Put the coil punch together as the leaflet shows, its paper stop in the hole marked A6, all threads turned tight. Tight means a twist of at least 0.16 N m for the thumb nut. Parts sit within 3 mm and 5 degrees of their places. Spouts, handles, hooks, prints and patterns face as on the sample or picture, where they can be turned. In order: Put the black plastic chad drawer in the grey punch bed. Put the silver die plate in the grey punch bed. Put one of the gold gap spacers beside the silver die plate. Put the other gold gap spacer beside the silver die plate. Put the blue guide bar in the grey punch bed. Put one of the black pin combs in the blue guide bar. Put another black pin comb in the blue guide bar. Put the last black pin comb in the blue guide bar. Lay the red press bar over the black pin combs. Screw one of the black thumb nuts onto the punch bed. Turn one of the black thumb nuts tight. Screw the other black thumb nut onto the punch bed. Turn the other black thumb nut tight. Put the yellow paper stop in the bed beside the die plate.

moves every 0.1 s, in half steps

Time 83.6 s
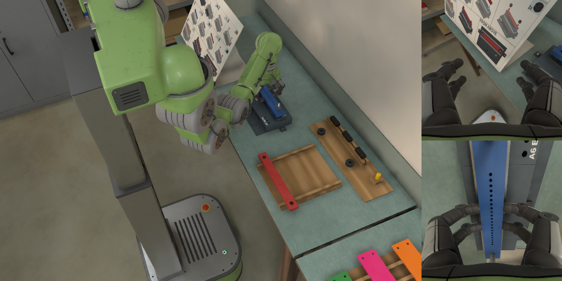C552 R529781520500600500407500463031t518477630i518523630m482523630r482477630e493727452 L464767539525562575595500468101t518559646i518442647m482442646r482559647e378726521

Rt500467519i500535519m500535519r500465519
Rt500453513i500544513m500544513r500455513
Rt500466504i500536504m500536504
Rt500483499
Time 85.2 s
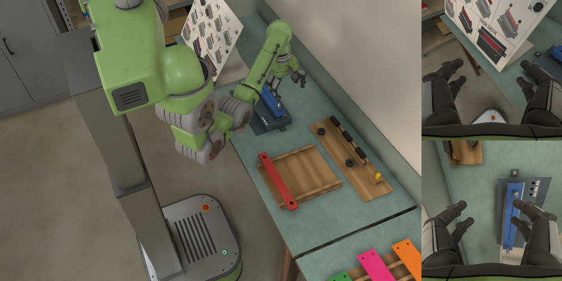C552 R546759507518598501409517463081t518448646i518545646m482545646r482456647e495723445 L464767539525562575595500468101t518559646i518442647m482442646r482559647e378726521

R581488435501500474500t500508500i500488500m500488500r500512500
R581498435501502474500t500509500i500488500m500488500r500512500
R581506435501502474500t500509500i500488500m500488500r500512500
R581514435501500474500t500510500i500488500m500488500r500512500
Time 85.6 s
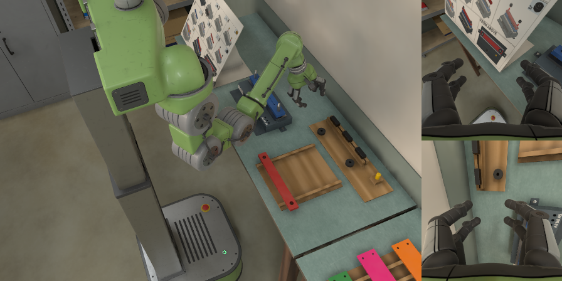C552 R564758494535594502413534464056t518459646i518531647m482531647r482470647e496728437 L464767539525562575595500468101t518559646i518442647m482442646r482559647e377726521

R579522437501500474500t500512500i500495500m500495500r500505500
R574532440502500476500t500512500i500495500m500495500r500505500
R565540447502502478500t500512500i500497500m500497500
R546542462501500484500t500504499i500491498m500491498r500509498
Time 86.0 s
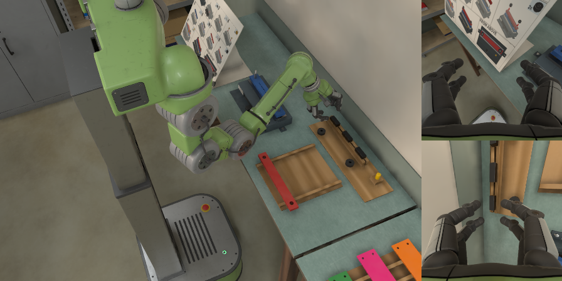C552 R580764482550587503420548464034t518473647i518523647m482524647r482477647e495735430 L464767539525562575595500468101t518559646i518442647m482442646r482559647e377726521

R526538478500500490500t500501500i500499500m500499500r500501500
R510526490501500494500t500501500i500498500m500499500r500502500
R503516496t500511497i500489496m500489496r500511496
Rt500503500i500502500m500501500r500498500
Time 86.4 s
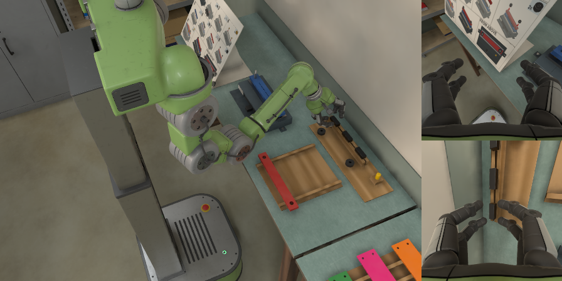C552 R584771479554584503422552464019t518481645i518515644m482516644r482485645e494738428 L464767539525562575595500468101t518559646i518442647m482442646r482559647e377726521

Ri500504501m500503501
R498498498
Rr500496501
hold
hold
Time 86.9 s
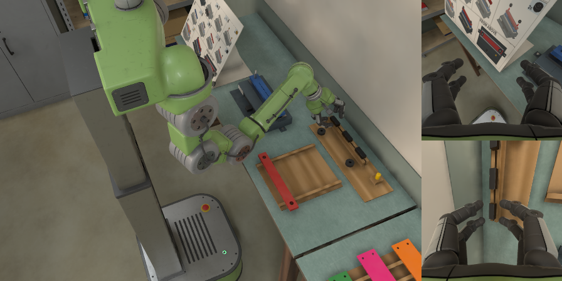C552 R584771479554584503422552464028t518478646i518522646m482521646r482478646e494738428 L464767539525562575595500468101t518559646i518442647m482442646r482559647e377726521

R502502500499500506500
R506506503499500516500
R511508508500500524500
R512510510499500530500
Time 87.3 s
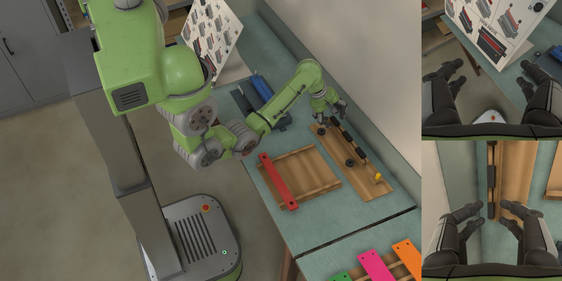C552 R585772480543590503416541464028t518478646i518522646m482522646r482478646e499735430 L464767539525561575595500468101t518559646i518442647m482442646r482559647e377726521

R514512513498500536500
R514512511497500538500
R514512511499500538500
R514512511499500536500
